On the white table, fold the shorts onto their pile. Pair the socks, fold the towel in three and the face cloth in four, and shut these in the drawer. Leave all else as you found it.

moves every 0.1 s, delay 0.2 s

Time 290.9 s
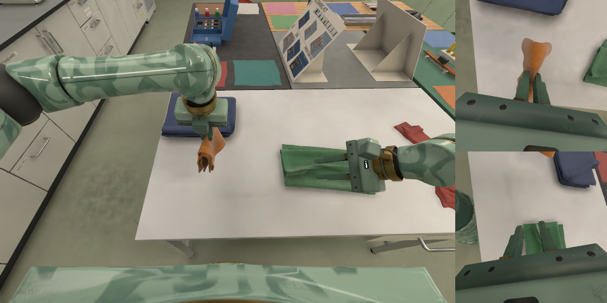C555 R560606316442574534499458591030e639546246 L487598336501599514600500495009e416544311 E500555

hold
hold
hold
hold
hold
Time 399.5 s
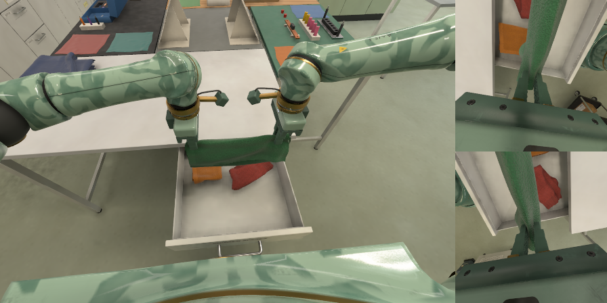C556 R536605336499600500492500600012e599524311 L477605331500600500509500400012e411550303 E495556

R501511491507500500500 L500512492514500501500
R500513489508500500500 L500514489516500501500
R500512489508500500500 L500513489516501501500
R500513490508500500500 L500513491516501501500
R500513490508500500500 L500513491516500502500
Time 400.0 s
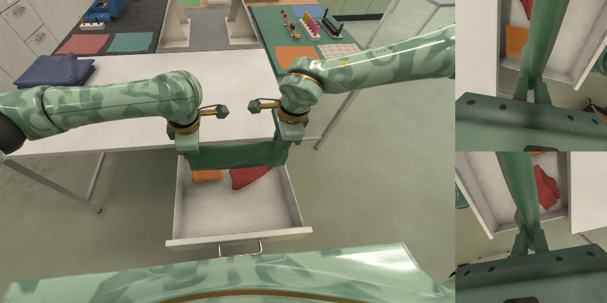C556 R537609334499600508493492599012e600525310 L477609329499599516509516402012e408553301 E495556

R500512490507499501500 L500513490516500502500
R501512489507499501500 L500512489516500501500
R501512489508500500500 L500512489516501501500
R500513489508500500500 L500512490516501502500
R500513490508500500500 L500512490516500502500
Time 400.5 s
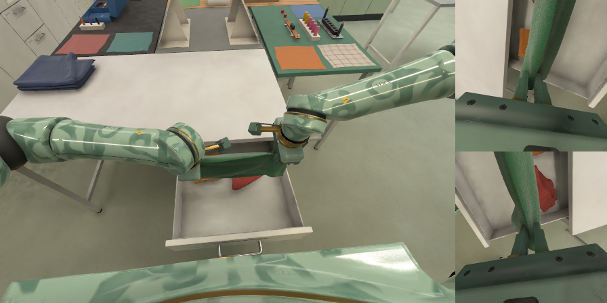C556 R537617328498597523492477597012e601531310 L477617323496588548508548412012e408563298 E495556

R500511491507500500500 L501511490515500501500
R500506494505500501500 L500506494509500500500
L500502497503500500500
hold
L500500500
